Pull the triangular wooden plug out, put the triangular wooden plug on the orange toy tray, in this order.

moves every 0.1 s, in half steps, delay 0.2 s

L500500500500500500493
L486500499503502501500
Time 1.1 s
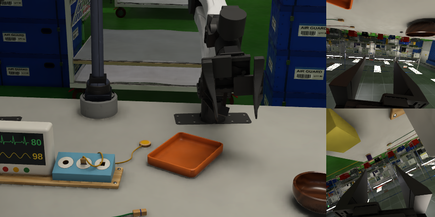C523 R390611468516543411597475505075 L538609480503534406600493500075

L463498497510508501492
L433496494517514501500
L408490491523520503493
L386488490527522502500
L373490491532524502493
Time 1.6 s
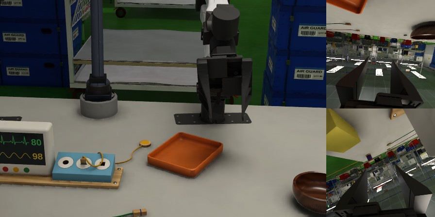C523 R390611468516543411597475505075 L531609480497541409600494494053

L364492492533526501500
L362494493533528501493
L360498494534530502500
L359502495534530502493
L355508497537530503500
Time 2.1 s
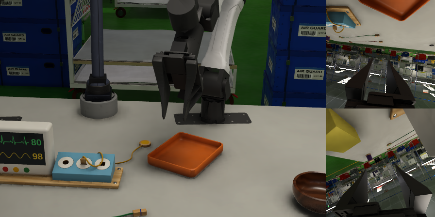C523 R390611468516543411597475505075 L504608479479560423596499473039

L355512500537530503500
L362518500534528502500
L373526500532526502500
L396532498527524502500
L420536492520520502497
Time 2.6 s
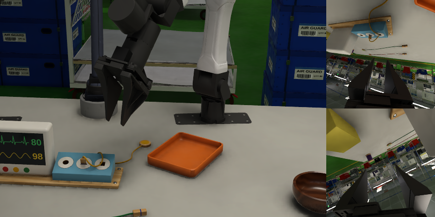C523 R390611468516543411597475505075 L475610478464576446589509454032

L449538496515512502500
L474540507512506500500
L487530510
L491518508
hold
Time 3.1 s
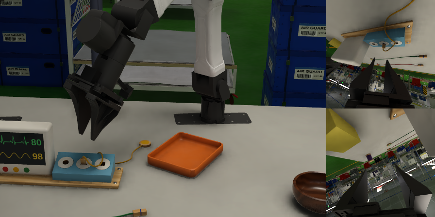C523 R390611468516543411597475505075 L463617478460582460584516448029

hold
L496514505
L494526494504500500500
L493540485506496499500
L494558483506496499500
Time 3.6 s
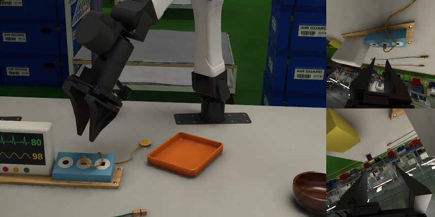C523 R390611468516543411597475505075 L462618478459582459584516448029

L498566482505494497500
L496558490503496498500
L492546498503498498500
L494532501
L497526502502500499500
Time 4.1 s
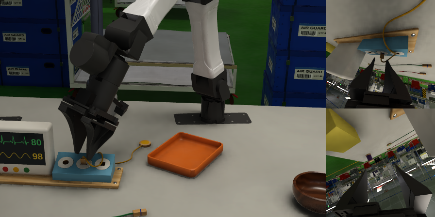C523 R390611468516543411597475505075 L461627475461584461585516449029

L499520503
hold
hold
L499512503502500499471
hold
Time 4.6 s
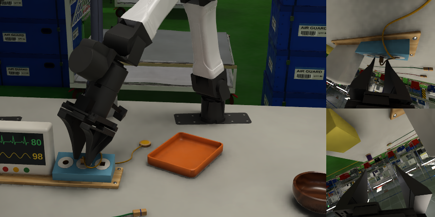C523 R390611468516543411597475505075 L460630475461584461585516449029

hold
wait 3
L501502497
L502492492502498499500
L498476489500500500500
L496458486498500504500
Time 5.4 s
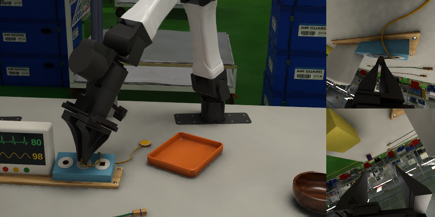C523 R390611468516543411597475505075 L460630475461584461585516450009

L496448482
L496446479
L497454480498502501500
L501468486502502499500
hold
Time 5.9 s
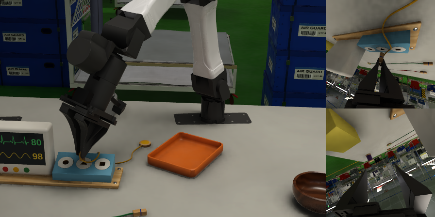C523 R390611468516543411597475505075 L460624472461584461585516450009

hold
hold
hold
L521498508502498496500
L543492521501498495500
L577486537498496492500
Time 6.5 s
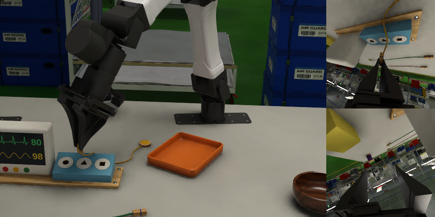C523 R390611468516543411597475505075 L460620471461583461585516449009

L602480552495494491500
L618482564494492490500
L625492571495492489500
L630504578497492488500
L632518579499492487500
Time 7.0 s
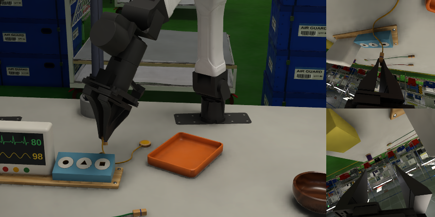C523 R390611468516543411597475505075 L474617478466584458587511452009

L629532573497494488500
L620546565495494489500
L604560559496494490500
L586566548496494493500
L561562535497496495500
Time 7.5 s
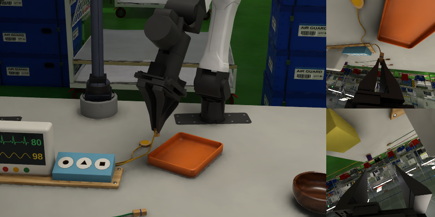C523 R390611468516543411597475505075 L500620491475584453590503456009

L542554523
L523538514499500498500
L512524509
L505512504
L504506502498500501500
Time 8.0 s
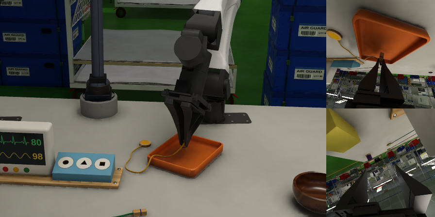C523 R390611468516543411597475505075 L513632498480585451591498459009

hold
hold
L501514502502500499500
L503522505
L503522505504500500500
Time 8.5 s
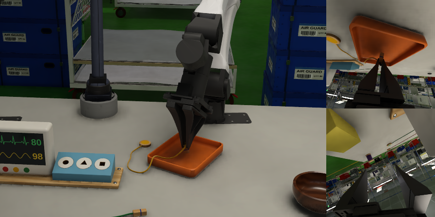C523 R390611468516543411597475505075 L514634499480585451591498459009

L502516503503500501519
hold
hold
hold
L502506503502502499508
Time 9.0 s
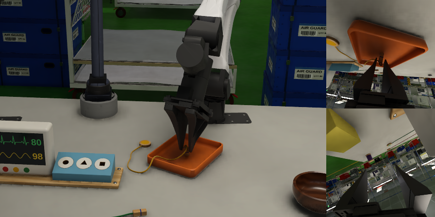C523 R390611468516543411597475505075 L514635499480585451591498460028

L501486502500500500500
L501462502496500500519
L502432508
L505408511492500502520
L507394519
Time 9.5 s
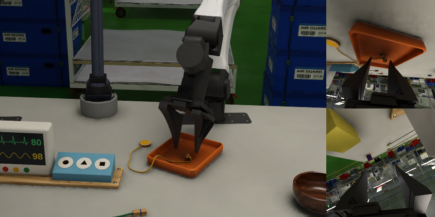C523 R390611468516543411597475505075 L514635500480585452591498459055

L511394529
L511410529
L507432524
L504458514
L502476508
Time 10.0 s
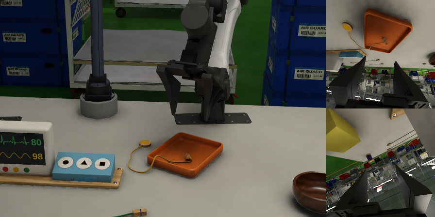C523 R390611468516543411597475505075 L516615504480584449591498460075

hold
hold
L499490498
hold
hold
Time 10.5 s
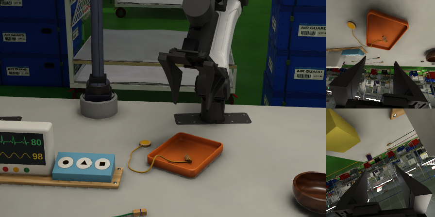C523 R390611468516543411597475505075 L517611506480584450591498459075

hold
hold
hold
hold
hold
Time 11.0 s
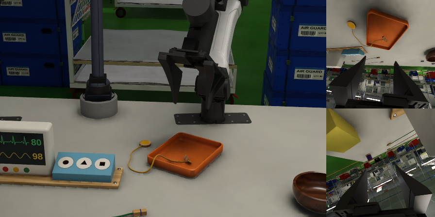C523 R390611468516543411597475505075 L517611506480584449591498459075

hold
hold
hold
hold
hold
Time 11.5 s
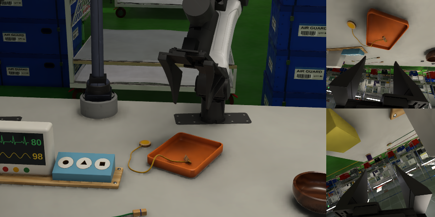C523 R390611468516543411597475505075 L517611506480584449591498459075

hold
hold
hold
hold
hold
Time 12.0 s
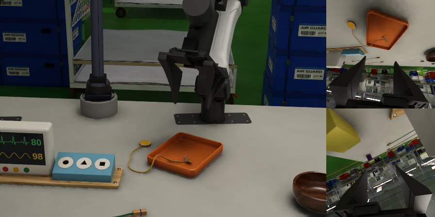C523 R390611468516543411597475505075 L517611506480584449591498459075

done
